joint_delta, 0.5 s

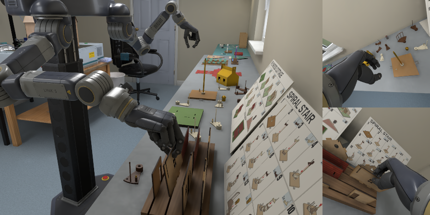R joints 72 67 -81 77 78 -35 -14, 622 -395 133, 36 7 -93, 91 18 37, 0, tips 15 40 123, 23 53 125, 5 52 125, -10 40 59, -21 39 54. L joints 95 70 -45 105 62 -101 19, 359 520 282, 2 -1 -100, -87 -49 -1, 18, tips 15 -30 125, 23 -63 125, 6 -63 125, -10 -40 66, -21 -39 60. Torso joints 560. Base. Camera 817 -878 438, -40 85 -35, 91 42 0

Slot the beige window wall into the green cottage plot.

R513507493538478513541500t504529485i497484492m500485491r500500500l501500500 L500500500500500500500501t500500500i500500500m500500500r500500500l500500500
